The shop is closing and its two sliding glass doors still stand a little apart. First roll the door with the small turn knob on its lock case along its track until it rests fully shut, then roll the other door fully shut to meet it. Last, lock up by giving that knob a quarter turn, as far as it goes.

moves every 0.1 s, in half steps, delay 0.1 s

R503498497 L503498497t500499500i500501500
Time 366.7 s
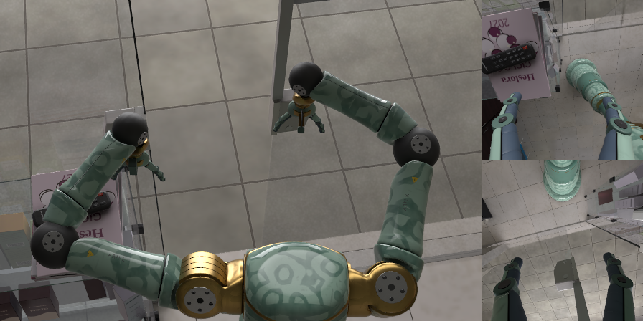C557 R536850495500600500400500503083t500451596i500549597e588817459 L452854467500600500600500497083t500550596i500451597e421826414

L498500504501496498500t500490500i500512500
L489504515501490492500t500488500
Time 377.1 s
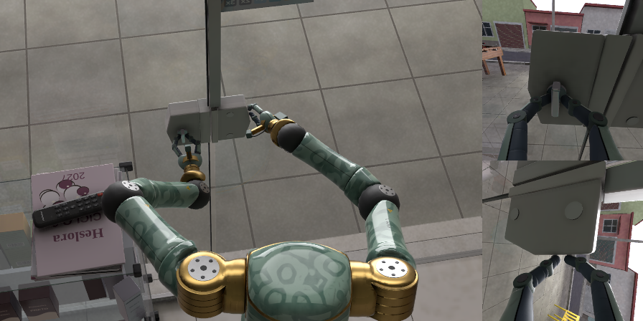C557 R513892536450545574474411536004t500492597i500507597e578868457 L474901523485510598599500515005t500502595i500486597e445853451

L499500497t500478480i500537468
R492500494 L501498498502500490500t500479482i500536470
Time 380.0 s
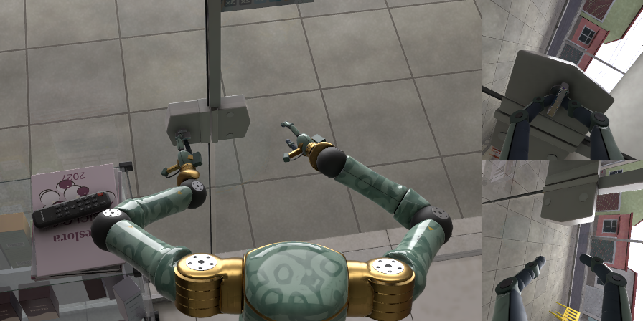C557 R533888517449545573474410536037t500476596i500523597e605870446 L472900523484510598459409503004t500503594i500488596e440865441

L508496492t500504500i500496500
L506496485t500514500i500490500
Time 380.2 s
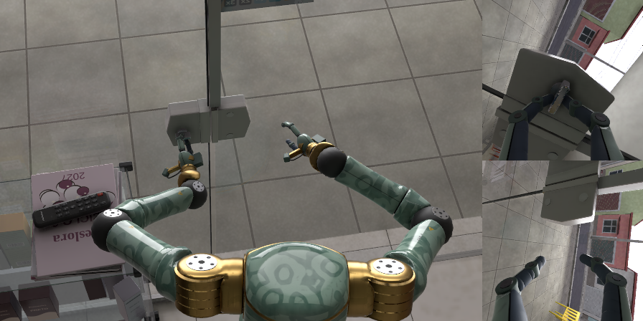C557 R534888517449544573474410536037t500476596i500523597e605870446 L473900523485510598459409503008t500505595i500485597e440865441

L503496477t500521501i500484500
L506496464t500518501i500487500
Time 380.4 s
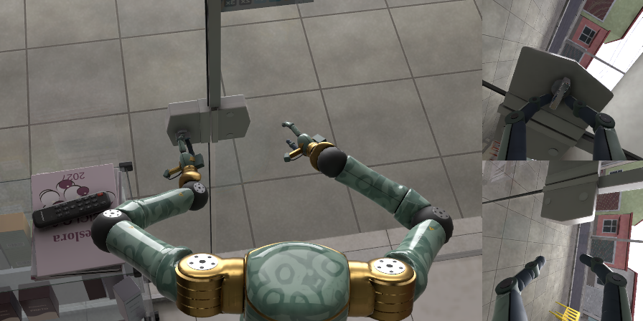C557 R534888517449545573474410536037t500476596i500523597e605870446 L473900521485510598458409503018t500511595i500482597e440865440

L506494453t500510501i500495500
L508490445
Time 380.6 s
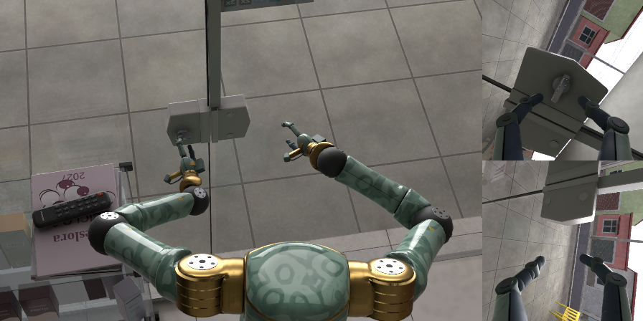C557 R534888517449544573474410536037t500476596i500523597e605870446 L474899516485510598458409503041t500524596i500472597e438865438

L510486444i500502500
L510486450t500501500
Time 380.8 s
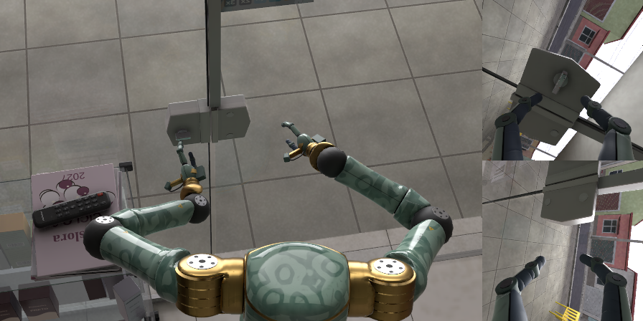C557 R533888517449544573474410536037t500476596i500523597e605870446 L474899512485510598458409503041t500525596i500473597e437865437

L506486459e489490491
L503488471
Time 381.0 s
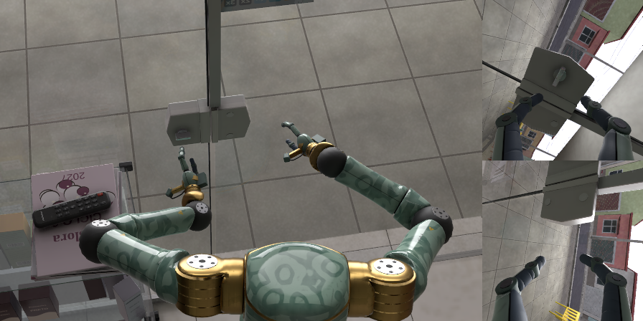C557 R534888517449544573474410536037t500476596i500523597e605870446 L475897507485510598458409503040t500525596i500474597e435864434

L504492480
L505496489
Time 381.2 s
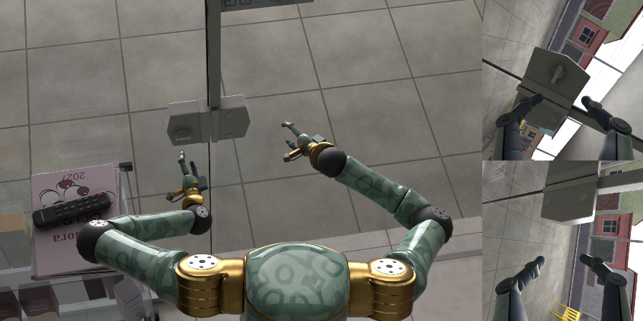C557 R534888517449544573474410536037t500476596i500523597e605870446 L475896504485510598458409503041t500526596i500474597e434863434

hold
hold
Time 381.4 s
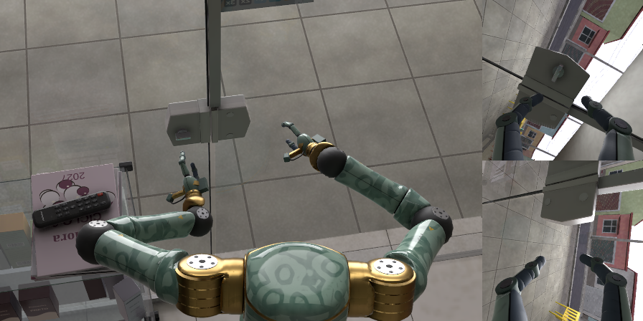C557 R534888517449544573474410536037t500476596i500523597e605870446 L476896504485510598458409503041t500526596i500474597e433863433

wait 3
L499500497
hold
L499500497
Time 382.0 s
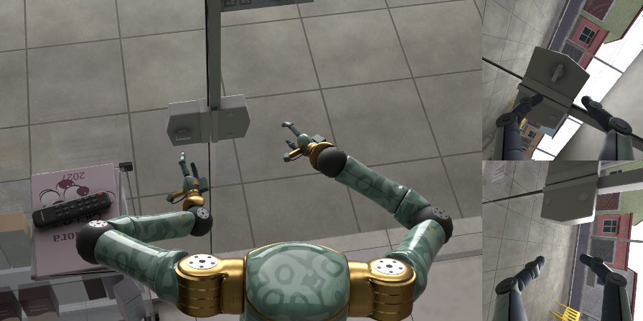C557 R534888517449544573474410536037t500476596i500523597e605870446 L475896504485510598458409503041t500526596i500474597e433863433

hold
hold
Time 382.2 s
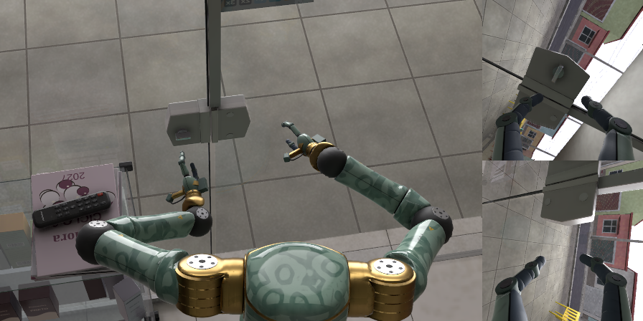C557 R534888517449544573474410536037t500476596i500523597e605870446 L475896504485510598458409503041t500526596i500474597e433863433

hold
hold
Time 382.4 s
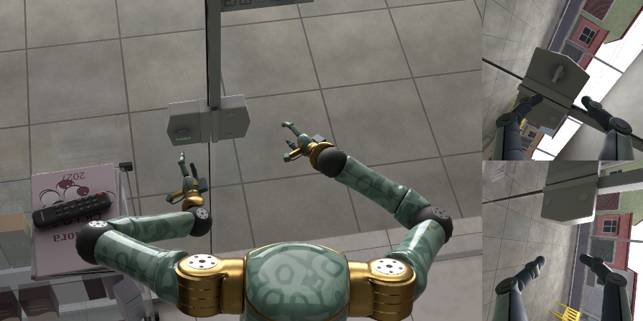C557 R534888517449544573474410536037t500476596i500523597e605870446 L475896504485510598458409503041t500526596i500474597e433863433

hold
hold
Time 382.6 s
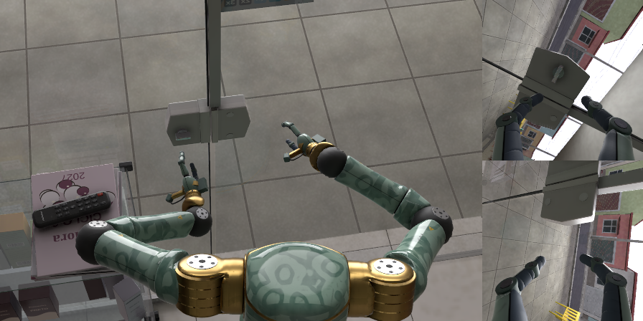C557 R534888517449544573474410536037t500476596i500523597e605870446 L475896504485510598458409503041t500526596i500474597e433863433

hold
hold
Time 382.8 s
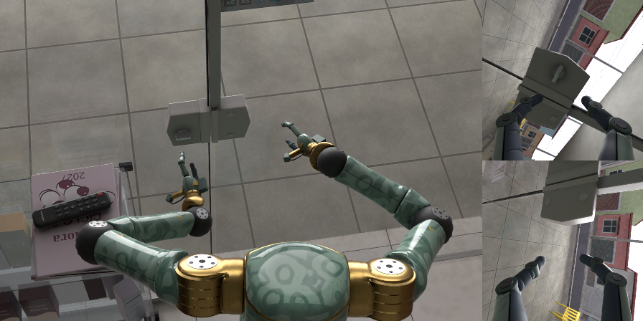C557 R534888517449544573474410536037t500476596i500523597e605870446 L475896504485510598458409503041t500526596i500474597e433863433

done
